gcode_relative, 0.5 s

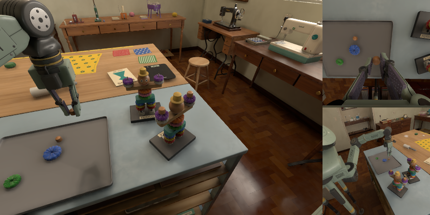R 682 32 1029, 0 1 -100, -18 -98 -1, 19. Base. Camera 231 -41 1337, 67 -37 -64, -48 -88 0

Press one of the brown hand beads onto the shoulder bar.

G91 G1 X-16.8 Y-130.8 Z48.1 A0.0 B0.0 C0.0 S11.1
